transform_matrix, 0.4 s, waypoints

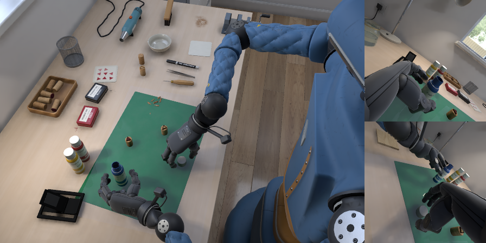R 488 18 29, -1 0 -100, 80 60 -1, 46, tips 17 16 124, 26 78 125, 6 78 124, -13 40 67. L 644 142 70, 47 -83 -30, -87 -49 0, 56, tips 17 -11 123, 27 -83 125, 6 -82 125, -13 -40 67. Camera 369 458 863, 15 -56 -81, -97 -25 -1
right matrix: -0.603 0.798 -0.006 0.488 0.798 0.603 -0.001 0.018 0.002 -0.005 -1.000 0.029; gripper: 0.046; thumb: 0.017 0.016 0.124; index: 0.026 0.078 0.125; middle: 0.006 0.078 0.124; ring: -0.013 0.040 0.067
left matrix: 0.146 -0.871 0.470 0.644 -0.257 -0.492 -0.832 0.142 0.955 0.001 -0.296 0.070; gripper: 0.056; thumb: 0.017 -0.011 0.123; index: 0.027 -0.083 0.125; middle: 0.006 -0.082 0.125; ring: -0.013 -0.040 0.067

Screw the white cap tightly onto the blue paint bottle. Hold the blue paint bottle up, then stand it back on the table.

right matrix: -0.602 0.798 -0.004 0.488 0.798 0.602 -0.001 0.018 0.002 -0.004 -1.000 0.024; gripper: 0.032; thumb: 0.017 0.022 0.124; index: 0.026 0.071 0.125; middle: 0.006 0.070 0.124
left matrix: 0.148 -0.870 0.470 0.649 -0.260 -0.492 -0.831 0.133 0.954 0.000 -0.299 0.065; gripper: 0.042; thumb: 0.017 -0.018 0.124; index: 0.027 -0.076 0.125; middle: 0.006 -0.074 0.125; ring: -0.013 -0.040 0.066
